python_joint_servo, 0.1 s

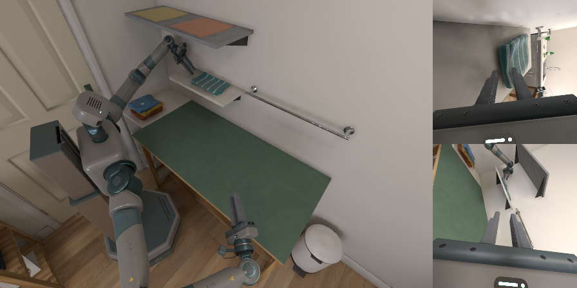R joints 108 105 -103 93 -3 76 -146, 432 -526 270, 43 90 3, 44 -24 86, 26. L joints 97 49 -57 51 -56 97 -146, 723 378 357, 23 -81 -53, 15 -51 85, 34. Torso joints 536. Base. Camera 159 -801 995, 38 57 -73, 84 -54 2
right.servo_j([1.883, 1.833, -1.799, 1.632, -0.058, 1.322, -2.545])
right.gripper.move(0.026)
left.servo_j([1.701, 0.849, -1.002, 0.884, -0.981, 1.690, -2.552])
left.gripper.move(0.034)
torso.move(0.536)
base.move(0.000, 0.000, 0.000)

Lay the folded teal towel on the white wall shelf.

left.servo_j([1.706, 0.847, -1.003, 0.875, -0.983, 1.698, -2.555])
